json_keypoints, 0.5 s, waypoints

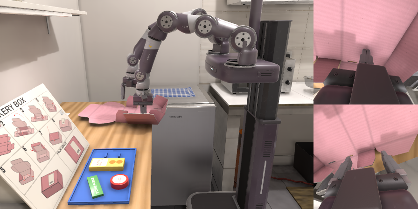R 561 -118 963, 7 -2 -100, 96 -27 7, 91. L 484 65 915, 0 0 -100, -100 6 0, 0. Base. Camera 430 1230 1378, -1 -95 -32, -100 2 -1
{"right": {"points": [552.4, -116.0, 1082.6, 507.5, -103.0, 958.9, 614.0, -133.2, 966.9]}, "left": {"points": [484.6, 65.3, 1034.8, 474.2, 65.8, 914.9, 494.1, 64.6, 914.8]}, "base": [0.0, 0.0, 0.000]}

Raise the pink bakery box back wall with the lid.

{"right": {"points": [547.9, -115.3, 1050.2, 503.3, -102.3, 926.4, 609.9, -132.5, 934.7]}, "left": {"points": [484.9, 66.1, 1026.0, 472.1, 66.9, 906.0, 497.0, 65.4, 906.0]}}
